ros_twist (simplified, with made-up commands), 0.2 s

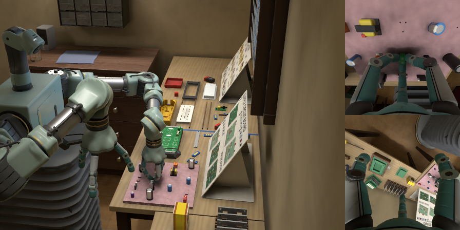R 386 -320 318, 0 0 -100, 0 100 0, 142, tips 0 -82 147, 71 41 147, -71 41 147. L 449 101 16, 0 0 -100, 50 -87 0, 12, tips 0 14 147, 12 -8 146, -11 -7 147. Base. Camera 708 -1236 984, -12 88 -46, 99 14 0

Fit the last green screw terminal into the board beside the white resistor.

right_twist: {linear: {x: 0.000, y: 0.000, z: 0.000}, angular: {x: 0.00, y: 0.00, z: 0.00}}
right_gripper: {position: 0.142}
right_thumb: {thumb_x: 0.000, thumb_y: 0.000, thumb_z: 0.000}
right_index: {index_x: 0.000, index_y: 0.000, index_z: 0.000}
right_middle: {middle_x: 0.000, middle_y: 0.000, middle_z: 0.000}
left_twist: {linear: {x: -0.002, y: 0.005, z: 0.046}, angular: {x: 0.00, y: -0.02, z: -0.02}}
left_gripper: {position: 0.000}
left_thumb: {thumb_x: 0.000, thumb_y: 0.000, thumb_z: 0.000}
left_index: {index_x: 0.000, index_y: 0.000, index_z: 0.000}
left_middle: {middle_x: 0.000, middle_y: 0.000, middle_z: 0.000}
cmd_vel: {linear: {x: 0.000, y: 0.000}, angular: {z: 0.00}}
